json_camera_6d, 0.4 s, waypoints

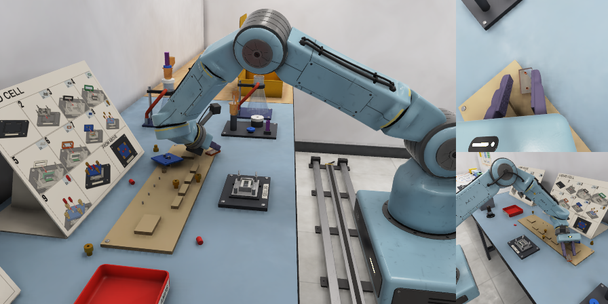R -37 -15 1098, 53 28 80, 76 26 -59, 31. Base. Camera 459, 1 -92 -40
{"arm": {"position": [-0.037, -0.015, 1.098], "rotation": [0.369, -0.927, 0.074, 0.762, 0.256, -0.595], "gripper": 0.031}, "base": [0.000, 0.000, 0.000]}

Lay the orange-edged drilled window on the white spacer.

{"arm": {"position": [-0.038, -0.006, 1.103], "rotation": [0.368, -0.927, 0.074, 0.762, 0.255, -0.595], "gripper": 0.031}, "base": [0.000, 0.000, 0.000]}
